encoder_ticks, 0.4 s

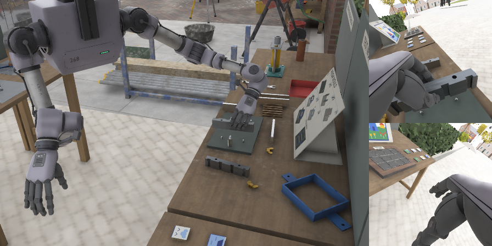R joints 12 -1 116 -24 -91 36, 499 -330 213, 14 2 -99, 73 -68 9, 96, tips 15 -12 123, 26 105 124, 5 106 125, -16 106 122, -40 102 103. L joints 5 55 75 105 -87 -64, 377 482 104, -22 -32 -92, -58 80 -14, 18, tips 15 -28 124, 22 -60 126, 5 -61 125, -12 -62 122, -32 -64 109. Torso joints 577. Base. Camera 1345 -479 890, -70 51 -50, 60 80 -3
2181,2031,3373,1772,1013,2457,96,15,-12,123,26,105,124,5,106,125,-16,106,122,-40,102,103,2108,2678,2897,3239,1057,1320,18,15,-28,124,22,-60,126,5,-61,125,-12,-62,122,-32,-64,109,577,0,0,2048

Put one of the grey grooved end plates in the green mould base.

2182,2030,3372,1772,1014,2457,96,15,-12,123,26,105,124,5,106,125,-16,106,122,-40,102,103,2138,2649,2853,3211,1033,1309,3,19,-61,111,20,-41,118,5,-55,122,-12,-57,120,-32,-63,109,578,0,0,2048
